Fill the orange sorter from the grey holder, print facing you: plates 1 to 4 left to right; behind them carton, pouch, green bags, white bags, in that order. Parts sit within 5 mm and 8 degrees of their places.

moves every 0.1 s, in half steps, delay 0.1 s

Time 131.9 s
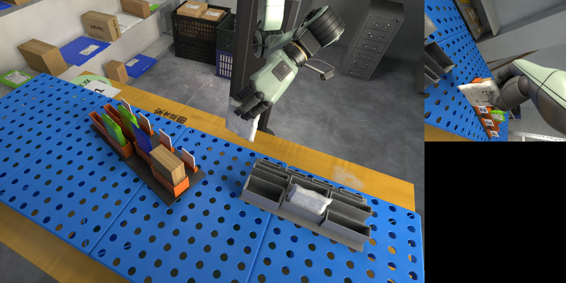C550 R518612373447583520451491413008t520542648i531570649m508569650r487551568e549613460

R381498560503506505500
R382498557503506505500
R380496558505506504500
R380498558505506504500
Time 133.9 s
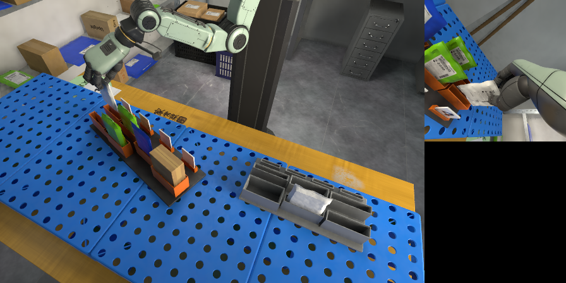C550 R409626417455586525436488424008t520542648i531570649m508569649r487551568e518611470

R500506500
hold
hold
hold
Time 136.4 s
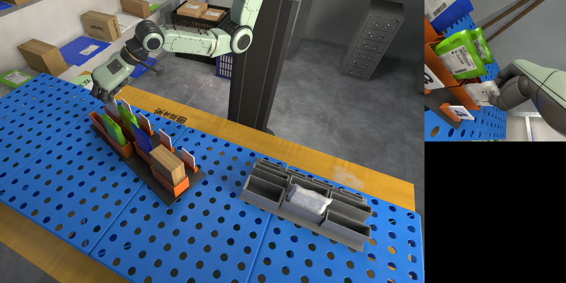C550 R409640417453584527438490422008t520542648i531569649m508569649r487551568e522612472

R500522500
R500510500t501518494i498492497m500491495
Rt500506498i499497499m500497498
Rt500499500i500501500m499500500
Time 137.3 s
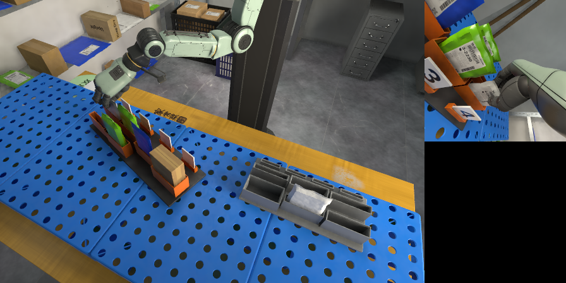C550 R409644417453584527439490422013t519539649i531572649m508571650r487551568e523613473

Ri500506500m500507500r500498507
Rt500497500r500497508
Rm501501500r500498508
hold
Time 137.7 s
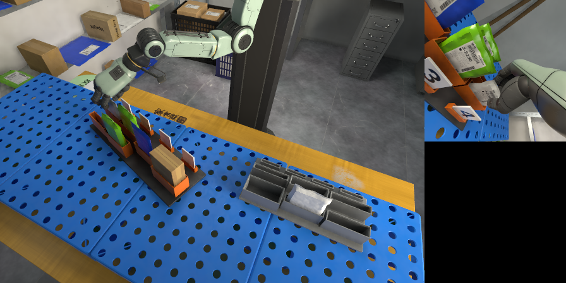C550 R409645417453584527439490422025t519534649i531578649m508578650r487549575e523613473

Rr500500503
Rr500500502
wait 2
R500496500
R500488500
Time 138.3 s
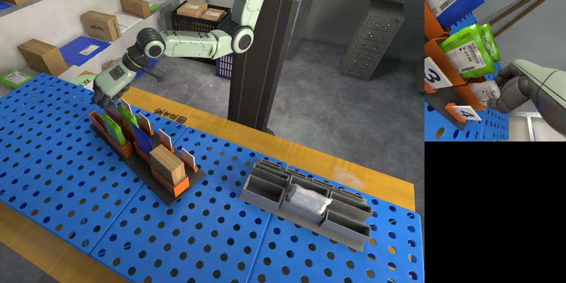C550 R409644417453584527439490422025t519534649i531578649m508578650r487548580e523613473

R500470500
R503452498
R514436493
R529434486502498499500
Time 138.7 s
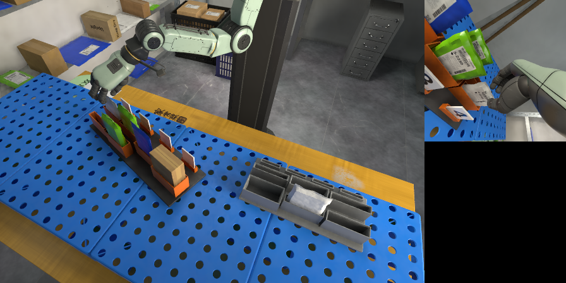C550 R409636416452584526439490422025t519534649i531578649m508578650r487548580e522612472

R557442469
R583456452502498499500
R603470441502496499500
R612478437503496498500
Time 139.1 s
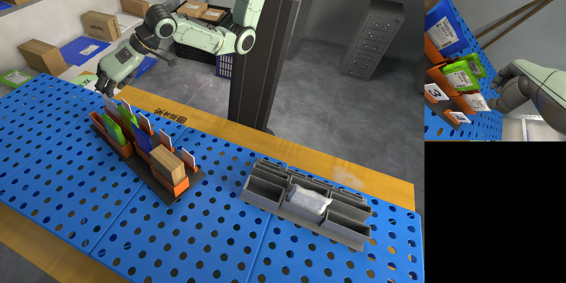C550 R423625408452584526440490420025t519534649i531578649m508578650r487548580e525613470

R615488438503496498500
R612492437502496499500
R612496437503496498500
R614496436503496498500
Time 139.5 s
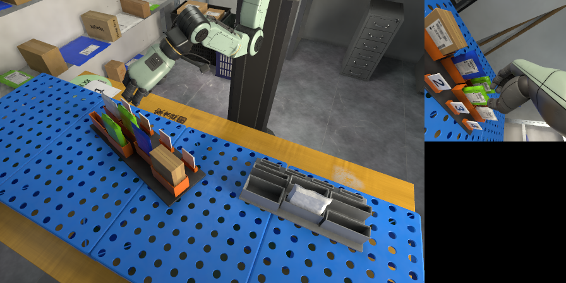C550 R447622394451583526443492418025t519534649i531578649m508578650r487548580e532614469

R615498435503496498500
R615500435503496498500
R614500436503494498500
R614498436m500501500
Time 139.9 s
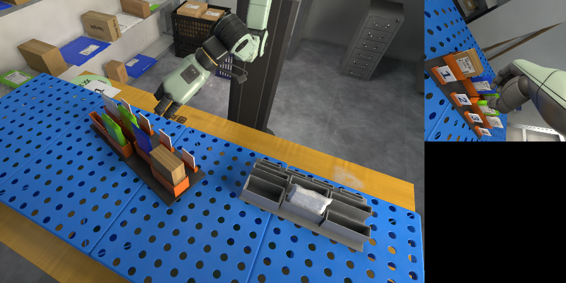C550 R472621380451583526445494417025t519534649i531578649m508578650r487548580e537614465

R614500436502496499500
R615500438502496499500
R614500436503496498500
R614500436503494498500
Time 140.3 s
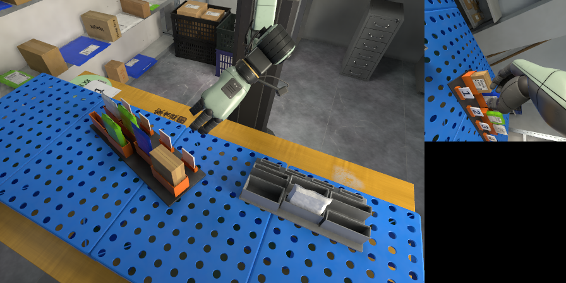C550 R497621366450583526448495415025t519534649i531578649m508579650r487548580e542612456

R612502437
R612502437501496497500
R612502437503494498500
R612502437
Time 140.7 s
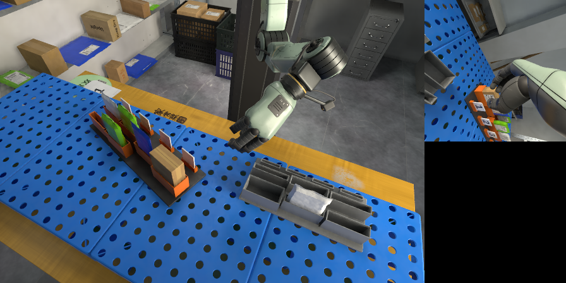C550 R521621351450582526451497413025t519534649i531578649m508579650r487548580e550607444

R612504437501496497500
R610506438501494497500
R609512440502494499500
R605518442
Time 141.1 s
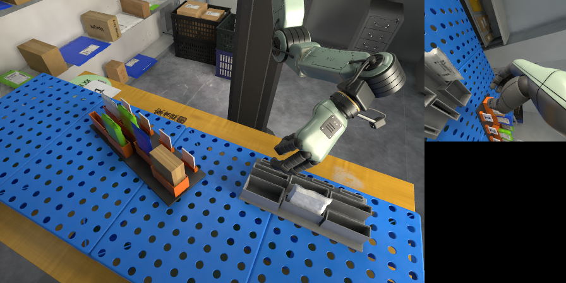C550 R546622337449582526454499411025t519534649i531578649m508579650r487548580e561598431

R592526451501496497500
R573534458
R545540474
R523538487499498498500
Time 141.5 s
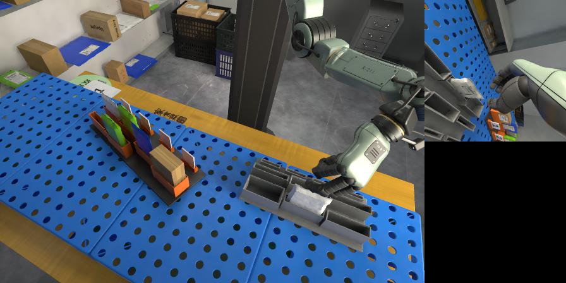C550 R564629326448581526455500411025t519534649i531578649m508579650r487548580e572587420

R507528496
R501514497
hold
R498502501
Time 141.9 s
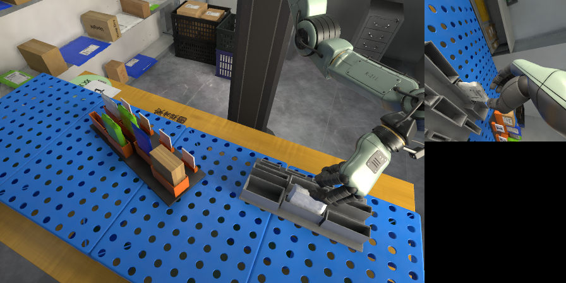C550 R566634325448582526456500410025t519534649i531578649m508579650r487548580e573585419

hold
hold
R499504498
R499512498
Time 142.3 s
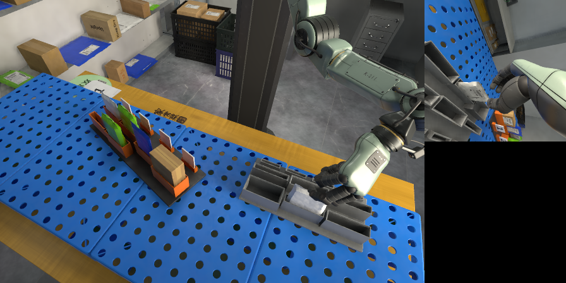C550 R566634325448582526456500410025t519534649i531578649m508579650r487548580e573585419

R500526500
R498538501t500502500m500498500
R498540501499498498500t500501500i500501500m500499500
R500536500t501506499i500498500m500497499r500500499
